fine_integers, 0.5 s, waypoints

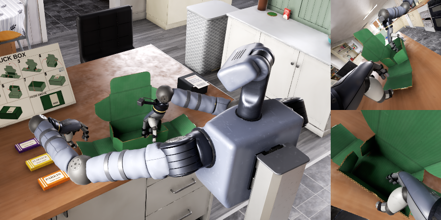R 530 30 984, -45 19 -87, 89 0 -46, 77, tips 19 13 125, 22 106 124, 4 103 125, -12 104 122, -28 103 103. L 609 322 1024, 6 -29 -95, -22 93 -30, 35, tips 15 -22 125, 24 -72 125, 6 -73 125, -10 -40 66, -21 -39 60. Base. Camera -671 803 2129, 67 -47 -57, -54 -84 6
53049,3026,98438,-19243,-18389,2781,7683,1902,1286,12456,2154,10613,12397,386,10326,12515,-1214,10363,12207,-2795,10314,10293,60948,32182,102440,-3628,30548,-4671,3534,1519,-2184,12461,2366,-7172,12521,644,-7264,12518,-972,-4004,6622,-2127,-3912,5986,0,0,0

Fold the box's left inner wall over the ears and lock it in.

52930,2961,97286,-18976,-18149,2958,8072,1912,1302,12457,2150,10630,12391,390,11033,12438,-1307,11078,12025,-2801,10417,10239,60828,32727,99379,-1759,30694,-5311,3546,1534,-2155,12457,2368,-7275,12539,641,-7272,12514,-964,-4020,6602,-2090,-3836,5996,-1,0,10
